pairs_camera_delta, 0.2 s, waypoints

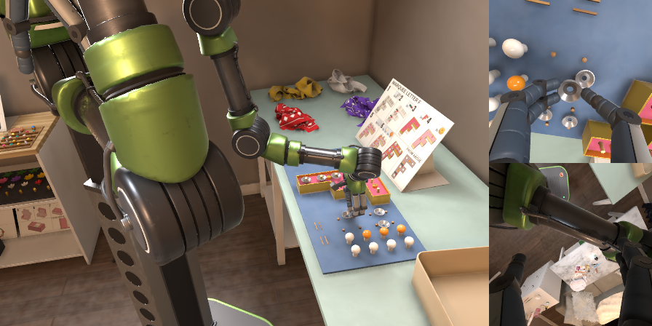R -206 -111 443, 9 82 56, 89 19 -42, 126, tips 0 -75 146, 12 74 147, -12 74 147. L 360 151 1276, 9 84 54, -20 -51 84, 28, tips 0 23 145, 12 -22 146, -12 -21 146. Base. Camera 1736, -9 -82 -56

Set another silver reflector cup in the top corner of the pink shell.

R: position x=+0 y=+0 z=+0 rotation rx=-0.1 ry=+0.0 rz=+0.0 | L: position x=+26 y=-52 z=+42 rotation rx=+2.5 ry=+15.7 rz=+10.4 grip=-15 thumb thumb_x=+0 thumb_y=-9 thumb_z=-3 index index_x=+0 index_y=+8 index_z=-2 middle middle_x=+0 middle_y=+7 middle_z=-3 | base forward=+0 left=+0 turn_left=+0.0
